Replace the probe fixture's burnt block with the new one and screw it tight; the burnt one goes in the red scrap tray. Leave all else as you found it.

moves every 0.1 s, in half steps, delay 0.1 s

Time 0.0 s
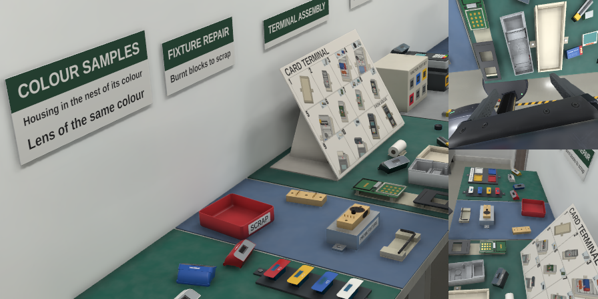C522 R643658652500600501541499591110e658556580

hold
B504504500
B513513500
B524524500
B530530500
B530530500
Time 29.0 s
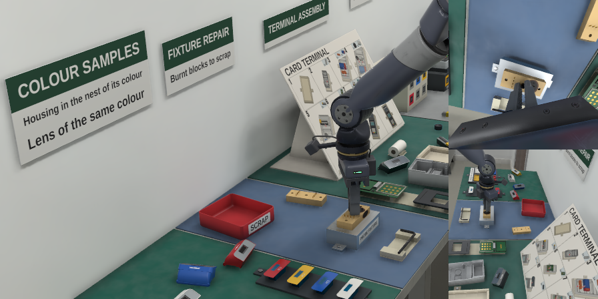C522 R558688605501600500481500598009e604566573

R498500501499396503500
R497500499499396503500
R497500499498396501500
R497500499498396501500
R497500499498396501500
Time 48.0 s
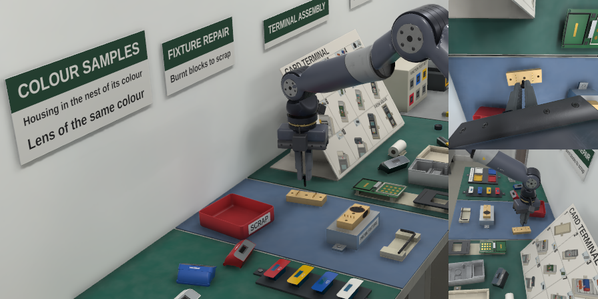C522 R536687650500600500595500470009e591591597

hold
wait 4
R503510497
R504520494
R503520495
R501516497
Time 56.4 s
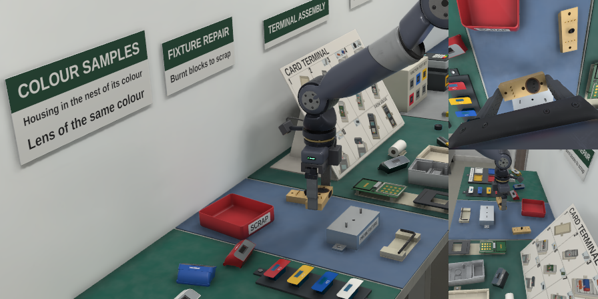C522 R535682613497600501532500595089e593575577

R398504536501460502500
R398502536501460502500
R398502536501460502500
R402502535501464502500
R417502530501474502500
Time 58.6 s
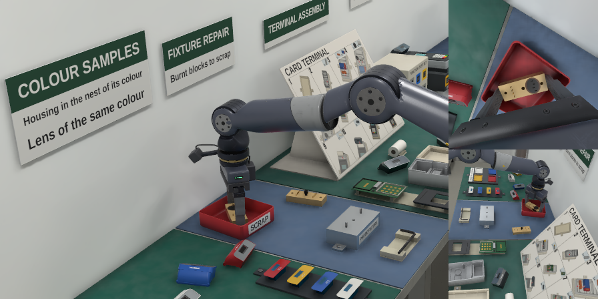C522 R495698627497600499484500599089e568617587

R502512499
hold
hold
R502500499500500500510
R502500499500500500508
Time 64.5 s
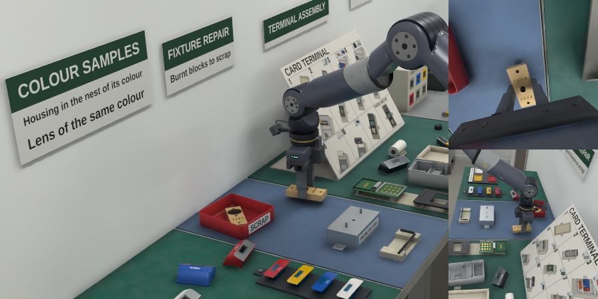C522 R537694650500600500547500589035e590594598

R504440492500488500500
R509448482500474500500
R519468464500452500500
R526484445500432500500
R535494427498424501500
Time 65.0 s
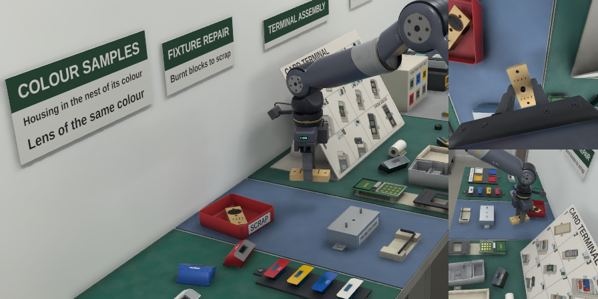C522 R541684642500600500512500599035e594583591

R541498414498422501500
R543498409500420500500
R543498409500420500500
R544498411498420501500
R540498417497424499500
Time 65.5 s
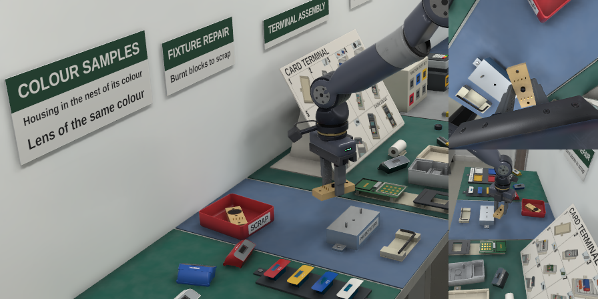C522 R552683618500600500440500580035e602569578

R533500430499440498500
R526504447500460500500
R517512469498480501500
R508516487
R503512495500500500500
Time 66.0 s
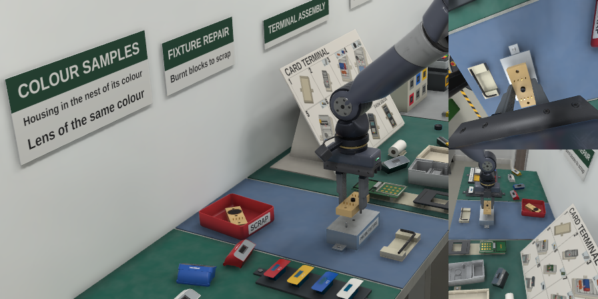C522 R558685606500600500417500556035e606565572

hold
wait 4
R501500502
hold
hold
hold
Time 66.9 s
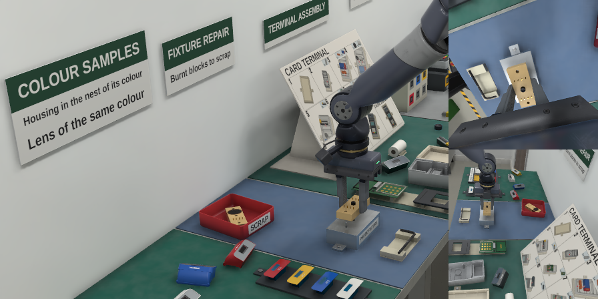C522 R558687606500600500418500557035e605566572

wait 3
R501504497
R501510497
R502510499
R502508499
R502508499
R500508500
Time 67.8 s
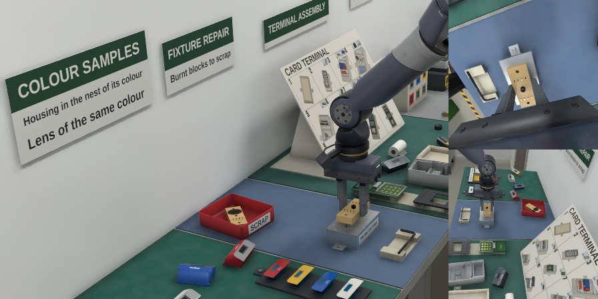C522 R558689605500600500418500557035e603567573

R500508500
R500510500
hold
hold
hold
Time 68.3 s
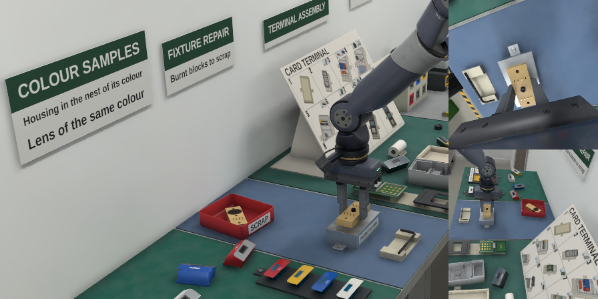C522 R558691605501600500418500557035e602567573

R500502500498498501510
R500500500
R502498499
R502496499501500502500
hold
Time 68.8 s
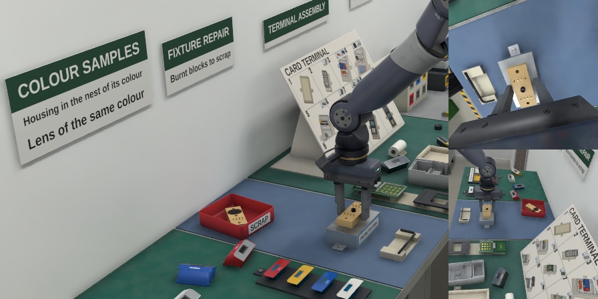C522 R558690605500600500417500556045e603567574

hold
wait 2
R502492499
R502482499
R502480499
R501482502500494500473
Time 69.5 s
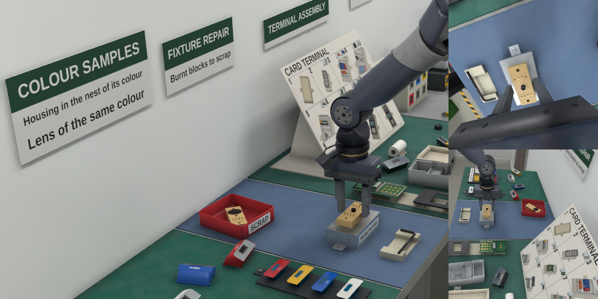C522 R558688605500600500417500556045e604566572

R501488502500464500500
R502496499500430500500
R502500499500416500500
R500500500498410501500
R500498500498412501500
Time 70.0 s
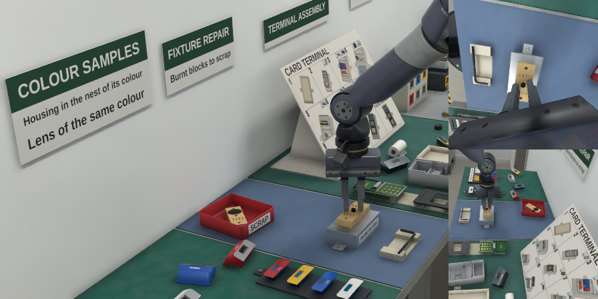C522 R558686605500600500400500499018e605566572

R502498499500412500500
R502500499500412500500
R500500500500418500500
R501506502500450500500
R502512499501482502500
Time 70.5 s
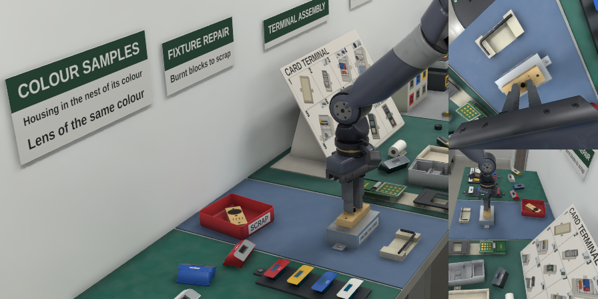C522 R557687605501600500426501433018e604566572

R502514499
R502512499
R502508499
hold
hold
R502498499499500498497
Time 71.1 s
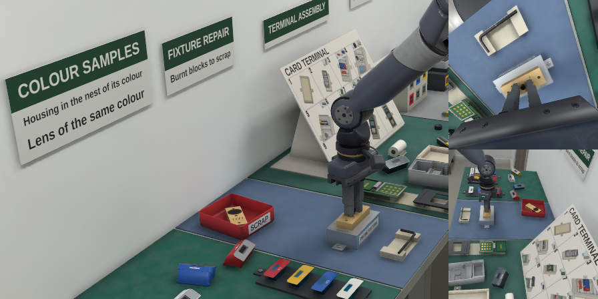C522 R558689605499600501427500432018e604566573

R502492499
R500490500
hold
hold
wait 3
R502500499500544500485
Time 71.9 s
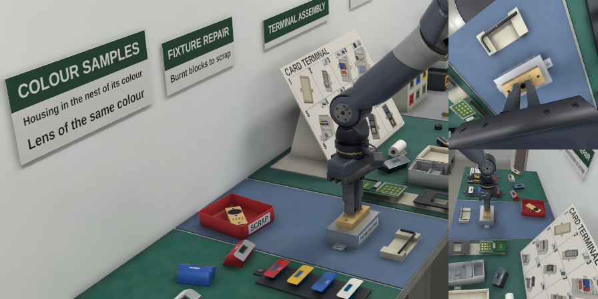C522 R557688605500600500427500432015e604566572

R502500499500588500500
R503498501500600500500
R500498500500604500500
R500498500502604499500
R500498500502602499500
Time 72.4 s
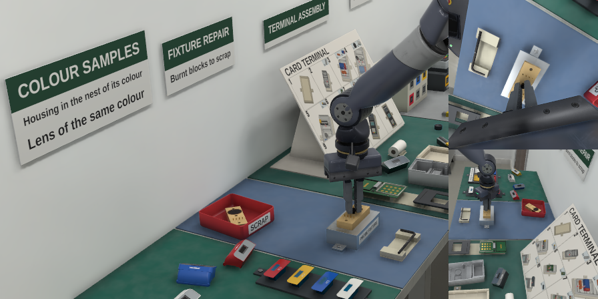C522 R558688605500600500400500507008e604566573

R500498500500600500500
R500498500500604500500
R500498500502604499500
R500498500502602499500
R500498500502604499500
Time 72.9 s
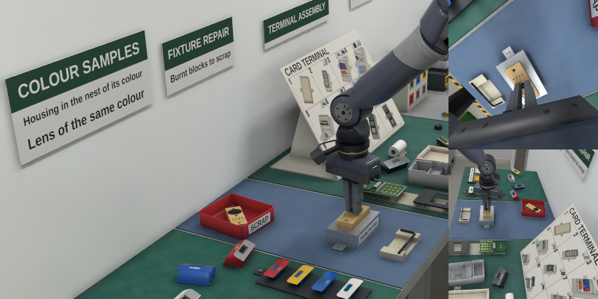C522 R558688605500600500449500586008e604566573

R500500500500604500500
R500500500502602499500
R500500500502604499500
R500500500502604499500
R500500500502602499500
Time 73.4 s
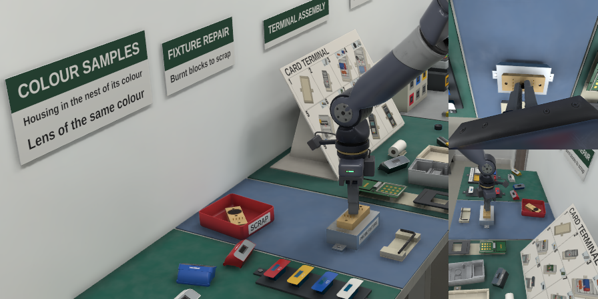C522 R558688605500600500544500590008e604566573

R500500500503602501500
R500500500503604501500
R500500500502602499500
R500500500500604500500
R500500500500602500500
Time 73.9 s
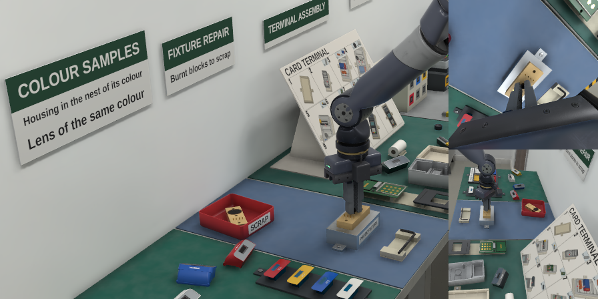C522 R558688605500600500599500515008e604566573

R500500500502602499500
R500500500502602499500
R500500500500602500500
R500500500500604500500
R500500500502604499500
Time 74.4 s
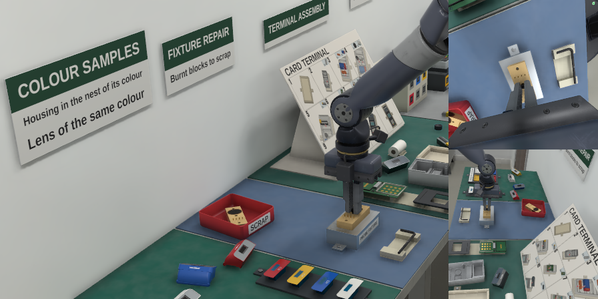C522 R558688605500600500568500427008e604566573

R500500500502604499500
R500500500500602500500
R500500500500602500500
R500500500502594499500
R500500500500562500500
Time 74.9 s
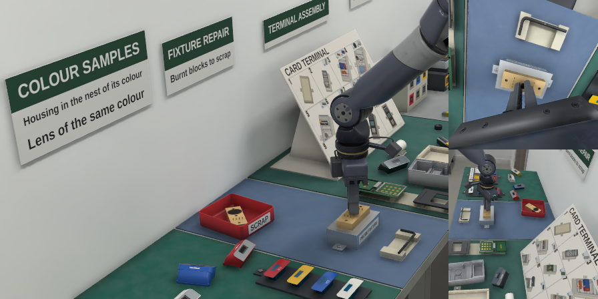C522 R558688605500600500477500403008e604566573

R500500500500520500500
hold
hold
R500500500500456500510
R500500500500412500506
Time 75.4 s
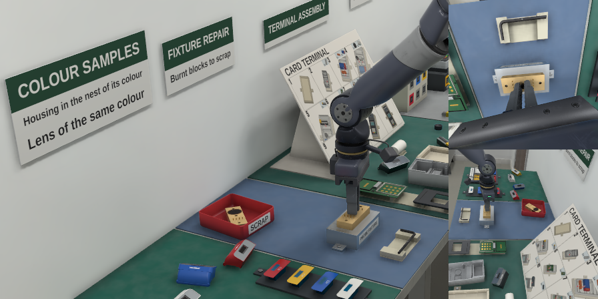C522 R558688605500600500461500408008e604566573

R502500499500396500500
R502498499499396503500
R502498499498396501500
R503498501500396500500
R502500499500398500500
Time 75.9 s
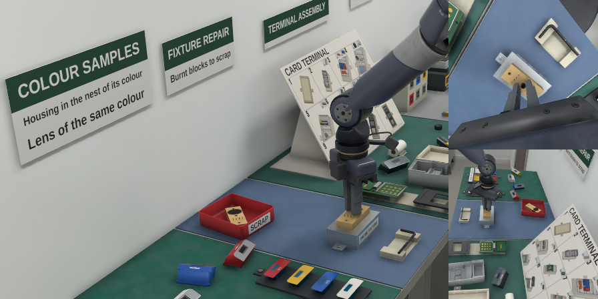C522 R558688605500600500557500418014e604566573

R502498499498398501500
R502498499498396501500
R501500502498396501500
R500500500500396500500
R502500499501398502500
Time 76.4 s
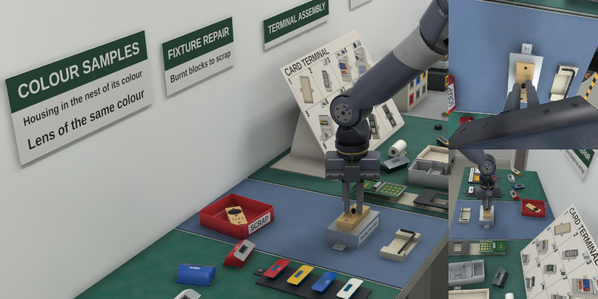C522 R558688605500600500600500501014e604566573

R502498499498400501500
R502498499498398501500
R500500500500396500500
R502500499500396500500
R502498499498396501500
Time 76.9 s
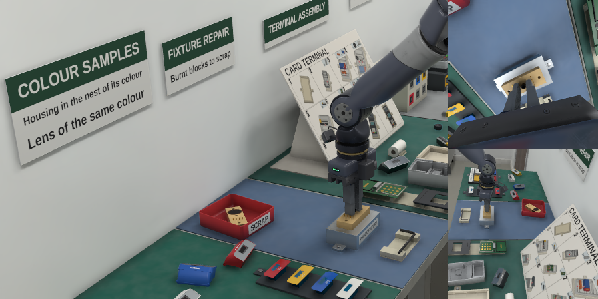C522 R558688605500600500555500583014e604566573

R502498499498398501500
R501500502500398500500
R500500500500398500500
R502498499499398503500
R502498499499398503500
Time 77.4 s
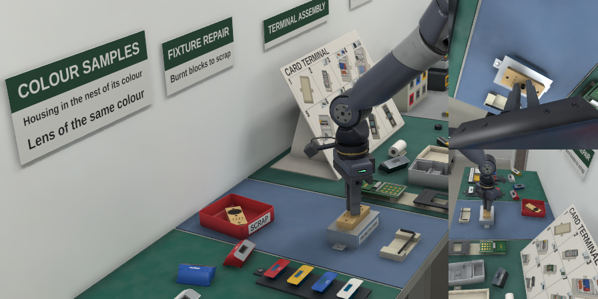C522 R557688605500600500461500592014e604566573

R502500499500400500500
R500500500500398500500
R500498500500396500500
R503498501500396500500
R502500499498400501500
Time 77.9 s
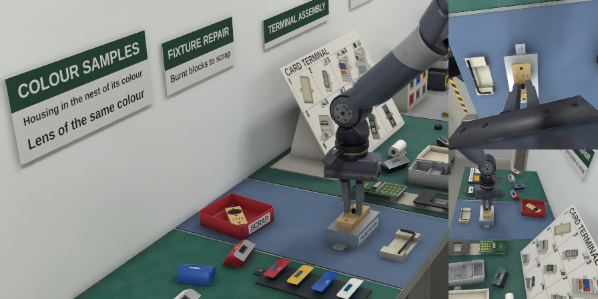C522 R558688605500600500402500520014e604566573

R502500499498398501500
R500498500501396502500
R500498500501406502500
R502500499500440500500
R502500499500480500500
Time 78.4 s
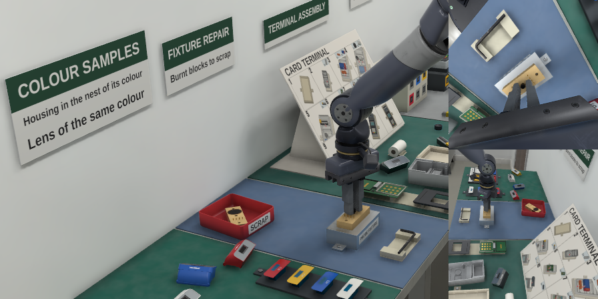C522 R558688605500600500424500435014e604566573

hold
hold
R503498501500544500486
R503498501500588500500
R500500500500604500500
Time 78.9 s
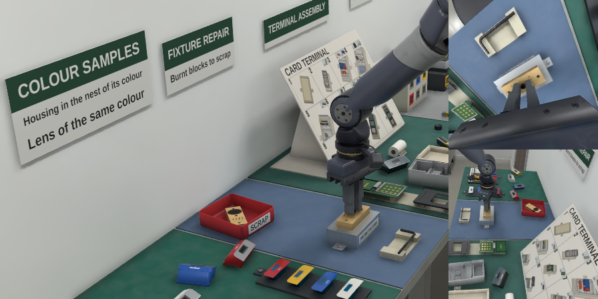C522 R558688605500600500413500450010e604566573

R500500500500602500500
R500500500500604500500
R500500500502604499500
R500500500502602499500
R500500500500602500500
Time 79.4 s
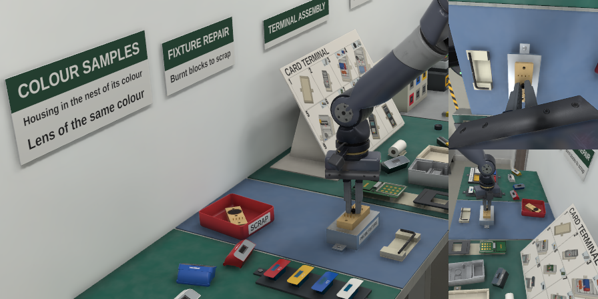C522 R558688605500600500410500544009e604566573

R500500500500602500500
R500500500500602500500
R500500500500602500500
R500500500502602499500
R500500500502604499500
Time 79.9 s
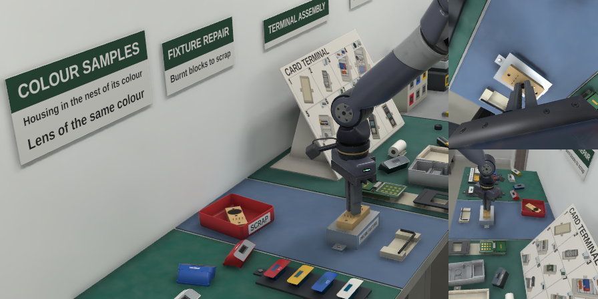C522 R558688605500600500485500599009e604566573

R500500500500604500500
R500500500500604500500
R500500500500604500500
R500500500500600500500
R500500500502604499500
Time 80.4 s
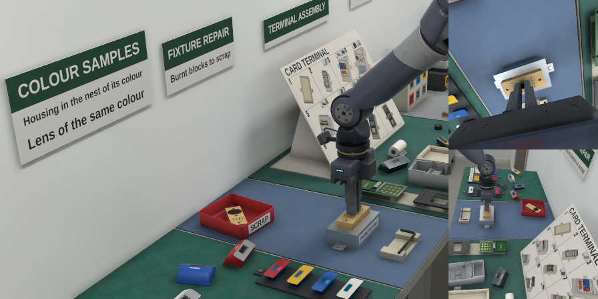C522 R558688605500600500574500567009e604566573

R500500500502604499500
R500500500500604500500
R500500500500604500500
R500500500502602499500
R500500500501602497500
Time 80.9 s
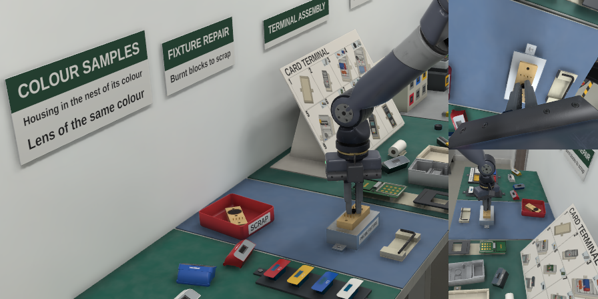C522 R558688605500600500597500476009e604566573

R500500500499604498500
R500500500500604500500
R500500500502602499500
R500500500502602499500
R500500500500602500500
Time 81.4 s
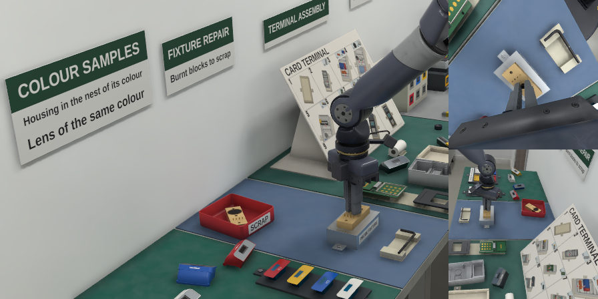C522 R558688605500600500533500406009e604566573

R500500500500600500500
R500500500502594499500
R500500500502560499500
R500500500500522500500
hold
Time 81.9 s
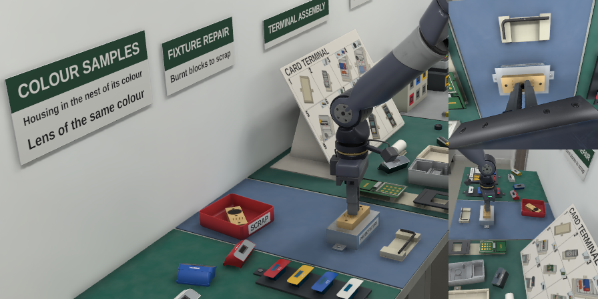C522 R558688605500600500461500408009e604566573

hold
R500500500500456500510
R500500500501414502505
R502500499501398502500
R502500499500398500500
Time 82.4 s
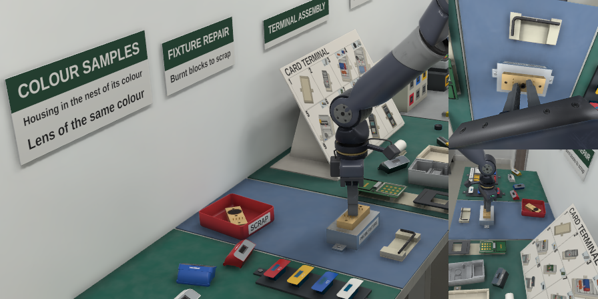C522 R557688605500600500501500400014e604566573

R502500499498396501500
R502498499498394501500
R503498501500398500500
R502500499500400500500
R500500500498396501500
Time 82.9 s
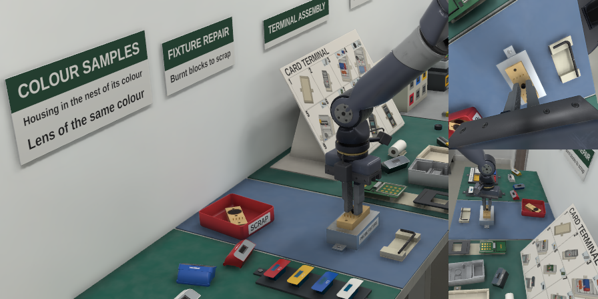C522 R558688605500600500584500445014e604566573

R500498500498398501500
R502498499500398500500
R502498499500398500500
R502500499500396500500
R501500502498398501500
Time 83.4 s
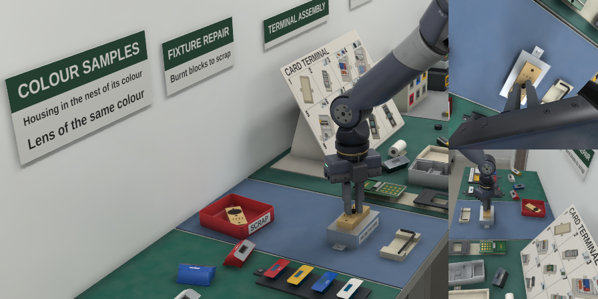C522 R558688605500600500592500539014e604566573

R500500500498398501500
R502498499500398500500
R502498499500398500500
R502498499498398501500
R502500499498396501500
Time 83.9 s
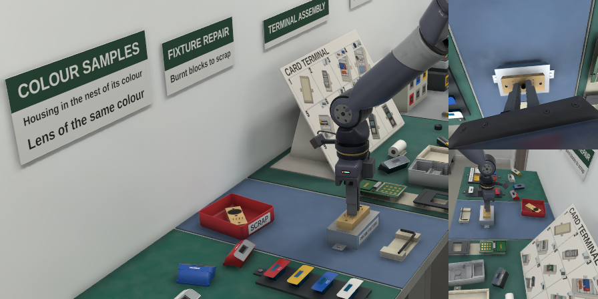C522 R558688605500600500519500598014e604566573

R500500500501400502500
R500500500501400502500
R502498499500398500500
R503498501500396500500
R501498502498400501500
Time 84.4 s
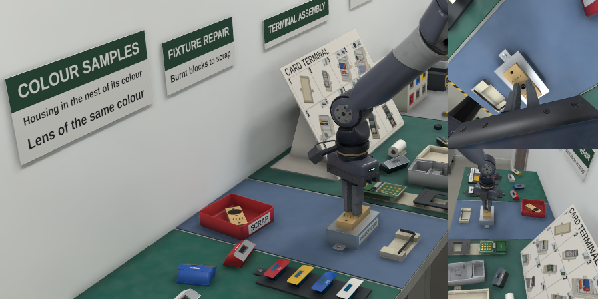C522 R558688605500600500430500571014e604566573

R502500499498398501500
R502500499500398500500
R502498499500396500500
R500498500500394500500
R500500500498398501500
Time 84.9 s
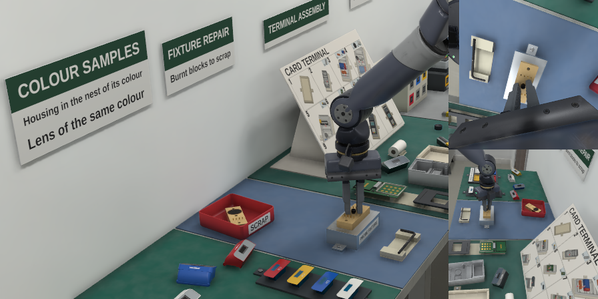C522 R558688605500600500402500481014e604566573

R502500499498406501500
R502498499501440502500
R500498500501480502500
R500500500500496500500
hold
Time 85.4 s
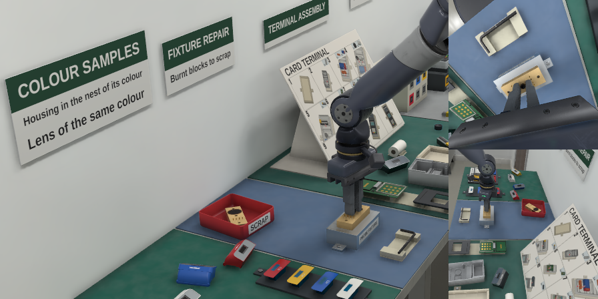C522 R557688605500600500426500432014e604566573

R502498499500508500486
R502498499500544500500
R502500499500582500500
R502500499500600500500
R502500499500602500500
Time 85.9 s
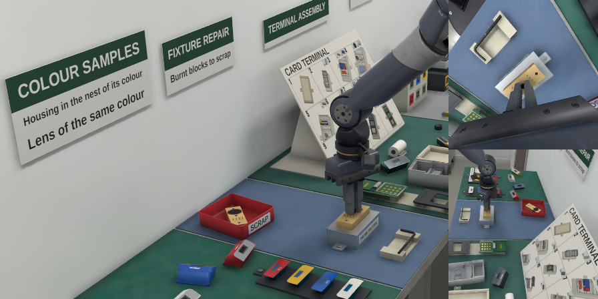C522 R558688605500600500405500468008e604566573

R500500500502604499500
R500500500502604499500
R500500500500602500500
R499500498500602500500
R500500500502602499500
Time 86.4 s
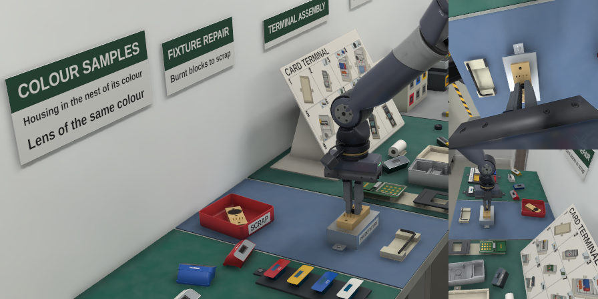C522 R558688605500600500415500553008e604566573

R500500500500602500500
R500500500500602500500
R500500500502604499500
R500500500502602499500
R498500501500602500500
